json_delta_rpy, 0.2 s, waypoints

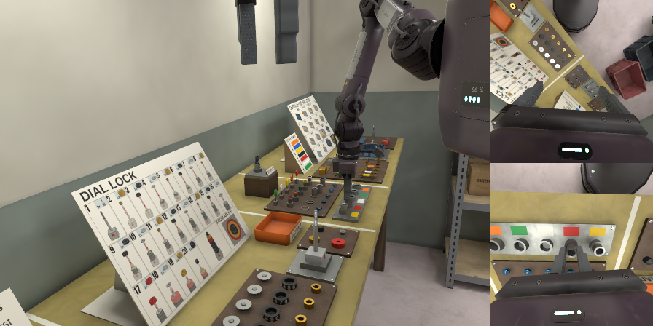R 55 -519 42, 0 0 -100, 61 79 0, 20. L 512 -6 476, 0 0 -100, 0 100 0, 110. Base. Camera 673 413 471, -28 -92 -27, -95 31 -6

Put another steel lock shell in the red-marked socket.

{"right": {"position": {"x": -0.3, "y": 0.0, "z": -6.9}, "rotation": {"roll": -0.1, "pitch": -0.2, "yaw": 0.0}, "grip": 0.00}, "left": {"position": {"x": -0.2, "y": 0.4, "z": 0.0}, "rotation": {"roll": -0.1, "pitch": -0.1, "yaw": 0.0}}, "base": {"forward": 0.1, "left": 0.1, "turn_left": 0.0}}
